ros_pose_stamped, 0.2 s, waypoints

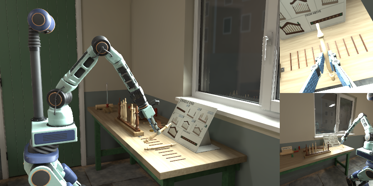R 594 -50 122, 48 0 -88, 1 -100 0, 16. Base. Camera -91 -1441 592, 38 92 -15, 93 -38 0
pose: {position: {x: 0.5936, y: -0.0495, z: 0.1221}, orientation: {x: -0.969, y: -0.003, z: -0.247, w: 0.001}}
gripper: {position: 0.0163}
base: {forward: 0.0000, left: 0.0000, turn_left: 0.000}

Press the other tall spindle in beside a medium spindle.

pose: {position: {x: 0.5905, y: -0.0380, z: 0.1268}, orientation: {x: -0.964, y: -0.003, z: -0.265, w: 0.000}}
gripper: {position: 0.0000}
base: {forward: 0.0000, left: -0.0001, turn_left: 0.000}
